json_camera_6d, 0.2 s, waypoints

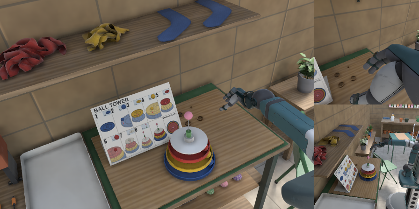R 293 -6 1145, -55 43 71, 42 -59 69, 59, tips 15 10 124, 21 84 125, 4 84 125. Base. Camera 1050, -9 -78 -63
{"arm": {"position": [0.293, -0.006, 1.145], "rotation": [-0.717, -0.682, -0.146, 0.423, -0.592, 0.686], "gripper": 0.059, "thumb": [0.015, 0.010, 0.124], "index": [0.021, 0.084, 0.125], "middle": [0.004, 0.084, 0.125]}, "base": [0.000, 0.000, 0.000]}

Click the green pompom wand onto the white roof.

{"done": true}
